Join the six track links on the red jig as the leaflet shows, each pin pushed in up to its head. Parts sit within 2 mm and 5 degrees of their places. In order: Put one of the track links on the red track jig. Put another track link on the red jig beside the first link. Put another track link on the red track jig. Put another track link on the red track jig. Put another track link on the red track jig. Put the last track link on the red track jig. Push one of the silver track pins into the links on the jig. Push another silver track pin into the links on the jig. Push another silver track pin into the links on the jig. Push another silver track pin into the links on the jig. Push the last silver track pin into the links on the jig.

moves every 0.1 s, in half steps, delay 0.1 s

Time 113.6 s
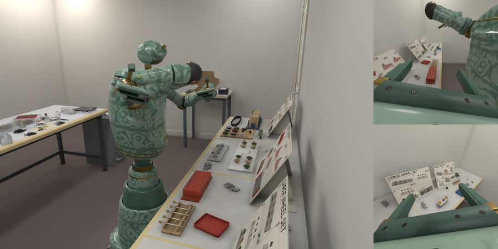C517 R459550471541529414419467451110e503531545 L524579645476506403406525525110e492606746

hold
B499503501
B498511505
B496522511
B495533516
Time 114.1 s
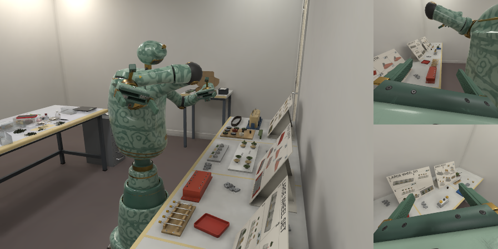C517 R460551473542530414420467450110e504531548 L524579648477507403406525524110e492606748

L500500508 B493541519
B492545521
B491547522
B492545521
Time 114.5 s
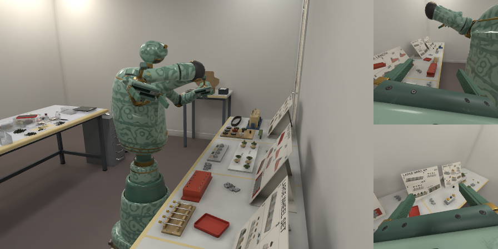C517 R469550493546529416423467446110e508531567 L523579671482506402405525519110e485606767

R498498502 B493540518
B495532515
B496522510
B498511505
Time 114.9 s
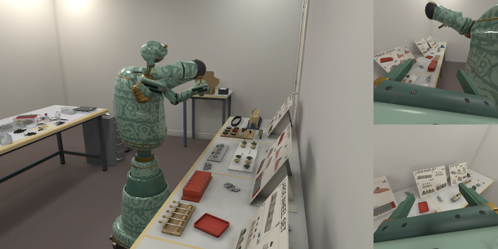C517 R476550512550529419426467442110e511531589 L520579692487506401404525514110e478606786

B499508504
B500515508
B499527513
B498538518
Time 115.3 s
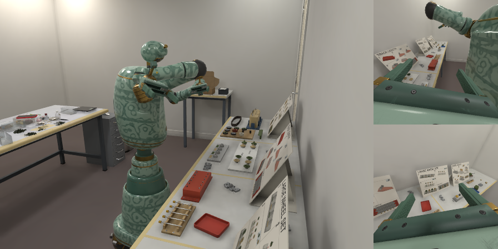C517 R478551516552530420427467440110e512531595 L520579697489507401404525512110e475606793

B497545521
B497548523
B498548522
B498545521
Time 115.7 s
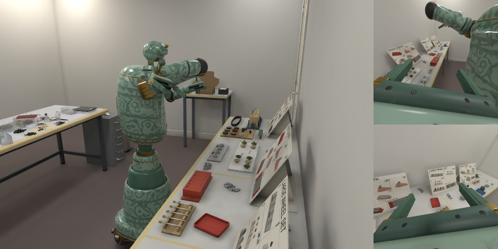C517 R487550539557529423431467436110e516531618 L517579723495506400403525506110e468606813

B498537518
B498527513
B499515507
hold
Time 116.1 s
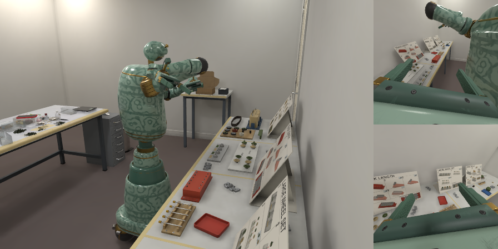C517 R492550557560529426433467433110e518531638 L514579741500506400403525502110e460606830

hold
hold
hold
hold
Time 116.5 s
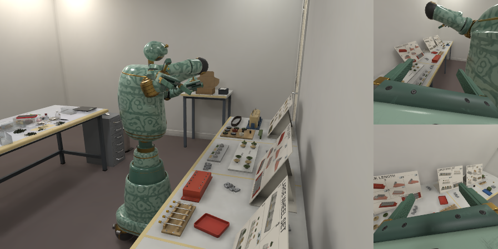C517 R493550557560529426434467433110e518531640 L514579741500506400403525502110e459606831

hold
R500502498500500500460
R509510498502502500460
R519522496506504501460
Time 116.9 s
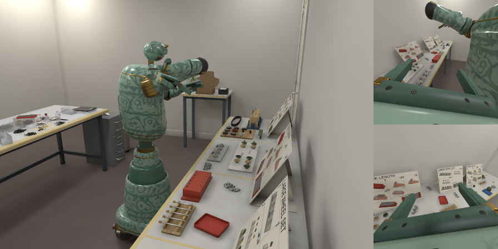C517 R493550556560529426434467433092e518531640 L514579741500506400403525502110e459606831

R539544490510506500479
R554566487514508501500
R565582483518510502500e528592541
R569592482520512502500e522600541
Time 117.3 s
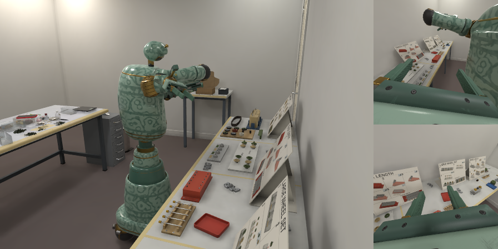C517 R502561554557536426431472434056e522541644 L514579741500507400403525502110e459606831

R571598482520512502500e514594542
R569598484518512500500e506580538
R569600484518510500500e503570533
R569600484518510500500e499562522
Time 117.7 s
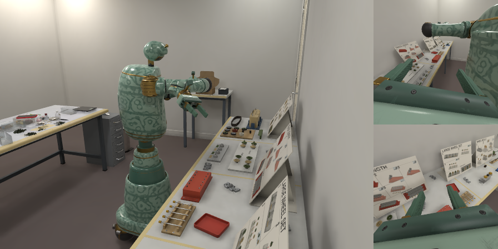C517 R517581551550547427426480436056e525559652 L514579741500507400403525502110e459606831

R569600484518510500500e497554516
R567602483518510500500e495550505
R564602485518508500500e495544497
R563602485518508500500e494540489
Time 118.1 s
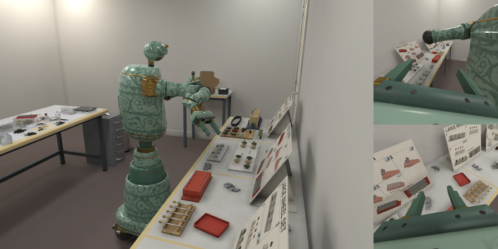C517 R531602547545556431422488439056e524571655 L514579741500506400403525502110e459606831

R561604484516508499500e494538482
R558604486516506499500e492538478
R554608487515506499500
R550608488513506499500
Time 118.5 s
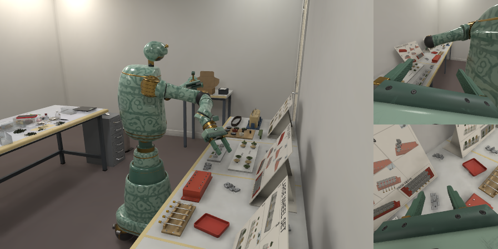C517 R544624544542565436419495442056e523579652 L514579741500506400403525502110e459606831

R541604490511504498500
R530590492508502500500
R517568495506502499500
R511542498
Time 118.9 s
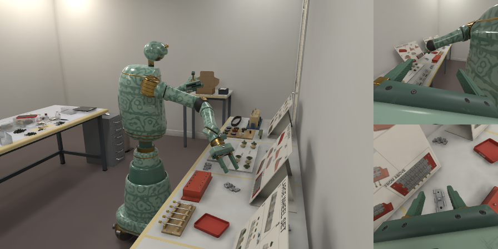C517 R552645542540569440417499444056e521587645 L514579741500506400403525502110e459606831

R504520499
hold
hold
hold
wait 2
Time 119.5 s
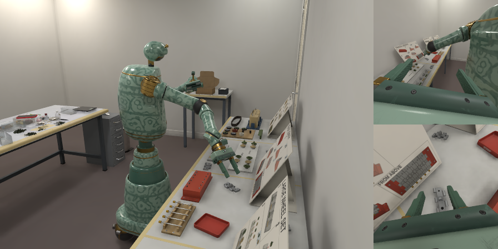C517 R553649542540569440417500444056e519590643 L514579741500506400403525502110e459606831

hold
R500498502
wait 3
R500508500500500500487
R500518500e490518498
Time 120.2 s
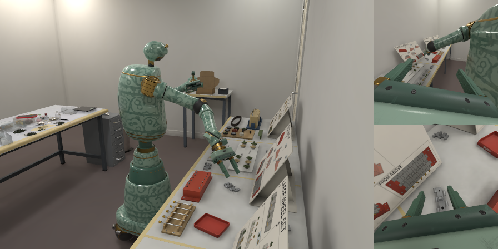C517 R553649543540569440417500444056e519590644 L514579741500506400403525502110e459606831

R500534500e486528497
R502546502
R502548502
R502538502
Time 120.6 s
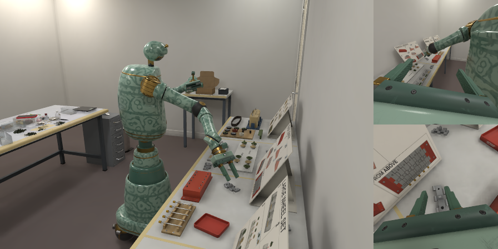C517 R553655543540570440417500444043e517595643 L514579741500506400403525502110e459606831

R500524500
R500514500
hold
hold
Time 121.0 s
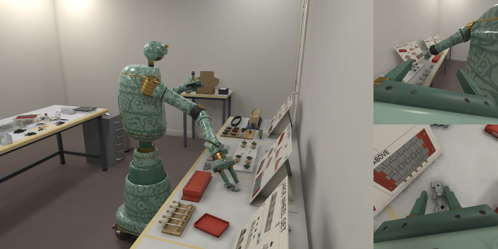C517 R554661543540570440417500444043e515598641 L514579741500506400403525502110e459606831

hold
R498498500500500500460
R498498500500500502460
R500498500500500500463
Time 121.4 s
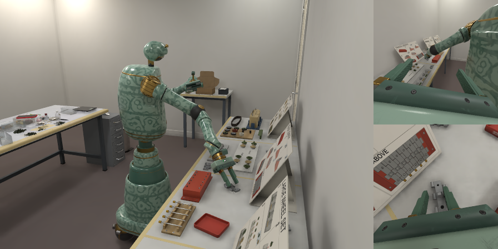C517 R553662543540570440417500444022e515598641 L514579741500506400403525502110e459606831

hold
R500500500500500500500
hold
hold
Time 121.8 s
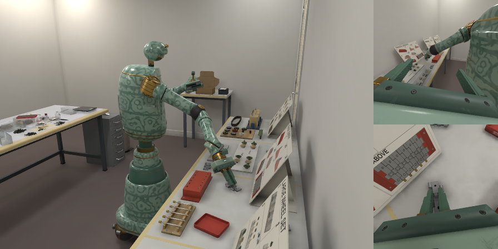C517 R554662543540570440417500444013e515598641 L514579741500506400403525502110e459606831

hold
R498492500
R498484502500498500500
R495466503500496500500
R489450506500494500500
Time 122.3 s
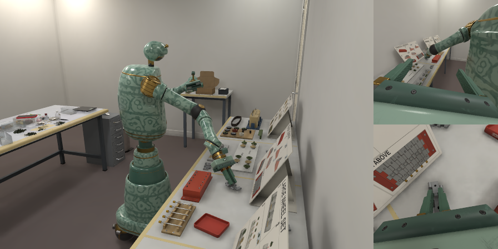C517 R553660543540570441417500444013e516597642 L514579741500506400403525502110e459606831

R475438513500488500500
R461438520500480500500
R450442526498474500500
R440450532498468500500
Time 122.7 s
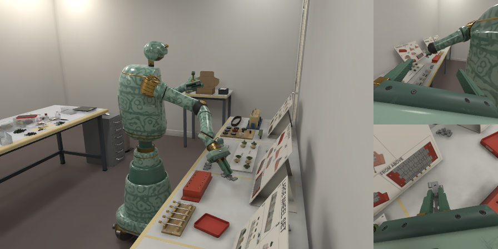C517 R547648546546570445424500435013e518593646 L514579741500506400403525502110e459606831

R436458533500466500500
R433466535500466500500e503488484
R433472535500464498500
R435478535500464498500
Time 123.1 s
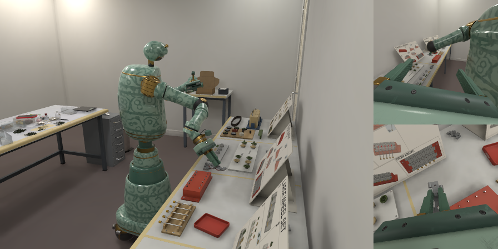C517 R534640553558570457441499419013e520589646 L514579741500506400403525502110e459606831

R438490534500466500500
R442502531500470500500
R456516523502476500500
R470526516502484500500
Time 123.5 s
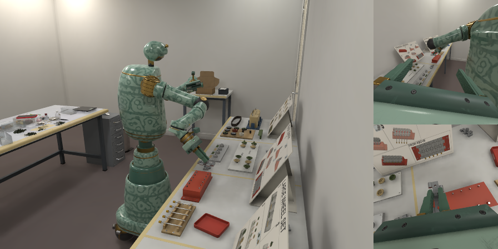C517 R522638560566569471460499408013e520586638 L514579741500506400403525502110e459606831

R484524507500492500500
R493516503
R498508502
hold
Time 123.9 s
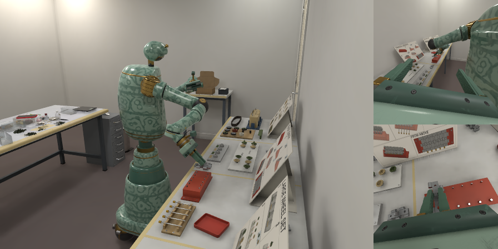C517 R519643561567570475466500406013e519588634 L514579741500506400403525502110e459606831

hold
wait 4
R500502502
R500506502
R499508504
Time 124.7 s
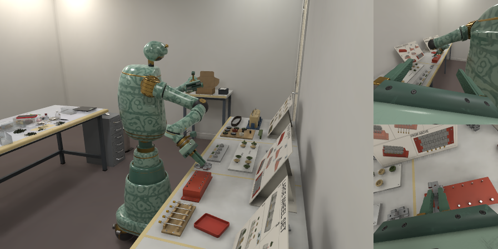C517 R519643561567570475465500406013e519588635 L514579741500506400403525502110e459606831

R497508504502498500500
R497510504
R497510504
R499510506
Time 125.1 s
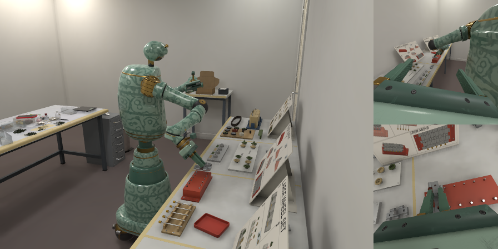C517 R519646562567570476466501406013e518589634 L514579741500506400403525502110e459606831

R499510506
R499510504500498500500
R500510502
R500510502
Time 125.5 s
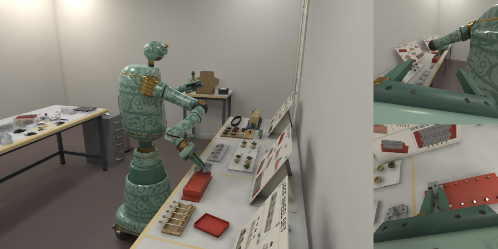C517 R519648563568570477467501406013e518590635 L514579741500506400403525502110e459606831

R498510502
R498510500
R498510500
R500510500
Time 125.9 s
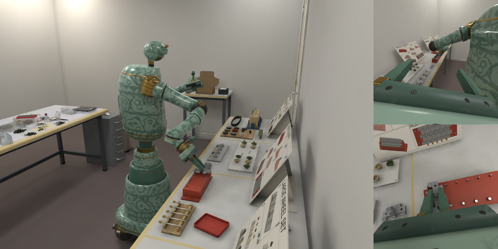C517 R519651563568570477467501406013e517592635 L514579741500506400403525502110e459606831

R500496500
hold
hold
hold
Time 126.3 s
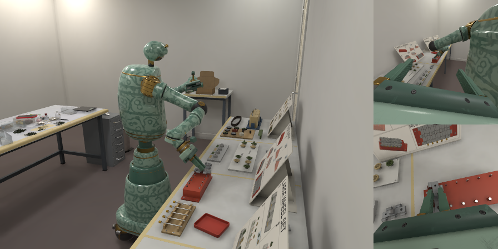C517 R519651563568570477467501406013e517592635 L514579741500506400403525502110e459606831

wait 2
R498500502
R498504502
R500508502
R500508500
hold
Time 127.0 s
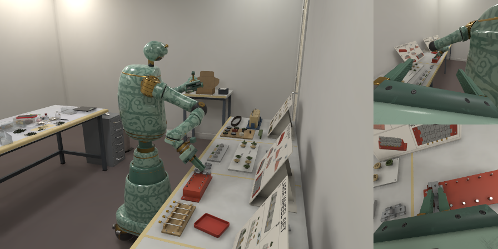C517 R519652563568570477467501406013e517592635 L514579741500506400403525502110e459606831

hold
R500500500
hold
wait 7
R500500500500500500510
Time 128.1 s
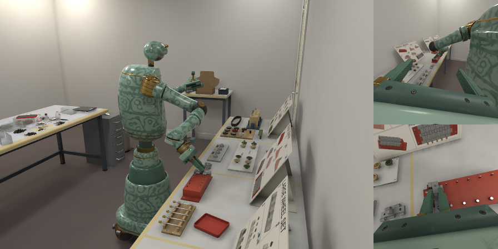C517 R519652563568570477467501406013e517593635 L514579741500506400403525502110e459606831

R500500500500500500508
hold
hold
R498496500
R498492500
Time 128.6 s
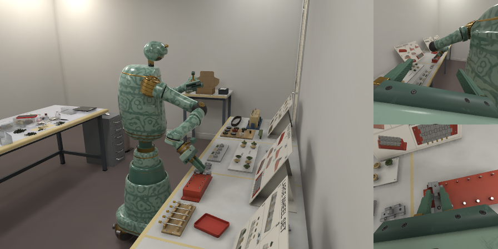C517 R519652563568570477467501406021e517593635 L514579741500506400403525502110e459606831

R498482500
R500466502
R500456508497502495500
R503454523492502490500
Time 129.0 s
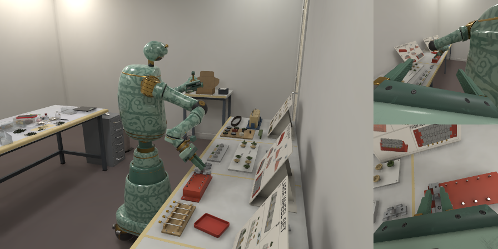C517 R519648563568570477467500406021e518590635 L514579741500506400403525502110e459606831

R507466544486504487540
R516486571483504484540
R522506590485502485540e510496588
R531524607493498492540
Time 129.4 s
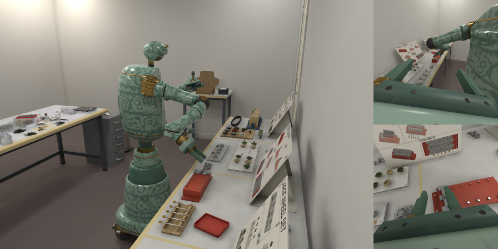C517 R520641572573561469464496407058e521584643 L514579741500506400403525502110e459606831

R534538609504494501540
R534546601512492509514
R528546580516490514500
R519538553512492513500
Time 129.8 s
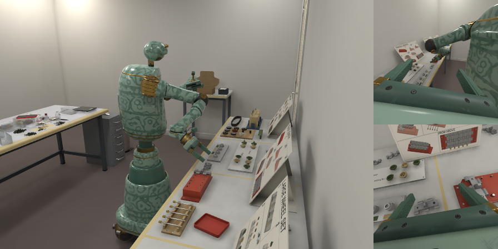C517 R527648594575560472467496406110e521584664 L514579741500506400403525502110e459606831

R512526531508494510500
R505512513
R501504504
hold
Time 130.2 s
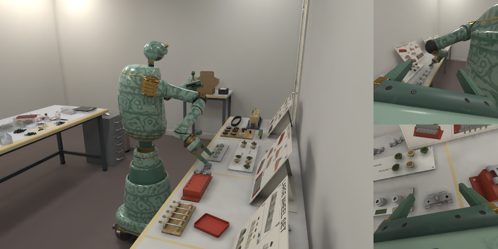C517 R530654601571567479471500404110e519584671 L514579741500506400403525502110e459606831

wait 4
R498500498
hold
hold
hold
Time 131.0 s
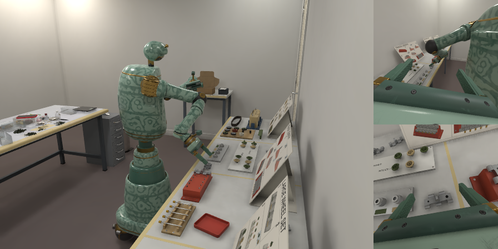C517 R530654601571567479471500404110e519584670 L514579741500506400403525502110e459606831

R498506500500498500491
R498516502500496498500
R498528502500494498500
R499536504500492498500
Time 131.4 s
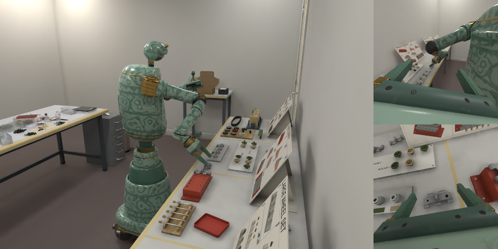C517 R529657601572566480473500404101e519585669 L514579741500506400403525502110e459606831

R497536504500492500500
R498528502
R498520500
R500512500
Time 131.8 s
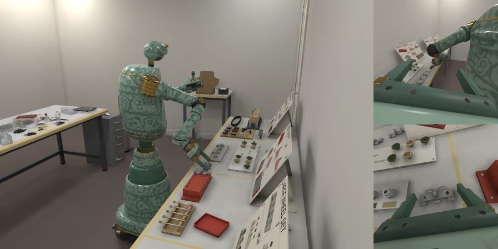C517 R529663602573566483477500403101e517591667 L514579741500506400403525502110e459606831

hold
hold
hold
R500500500500500500460
